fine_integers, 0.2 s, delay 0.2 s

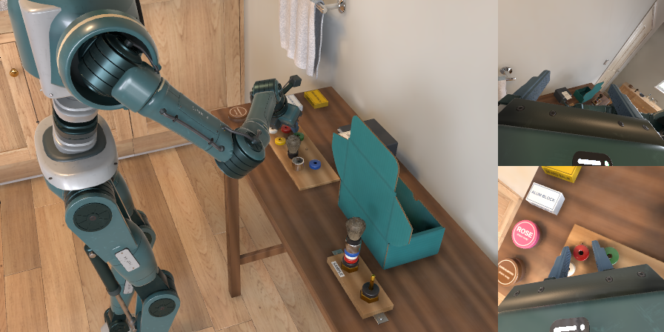R 531 8 24, 45 34 -82, 57 -82 -2, 41. L 387 209 520, 65 -76 -7, -73 -64 23, 110. Base. Camera -71 -1198 962, 29 72 -63, 93 -38 -1
53054,758,2405,-26961,-8425,-8273,4085,38733,20859,52017,17956,-5837,15002,11000,0,0,0

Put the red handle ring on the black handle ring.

53054,758,2306,-26961,-8425,-8273,85,38762,20865,52000,17956,-5835,14998,11000,-15,8,0
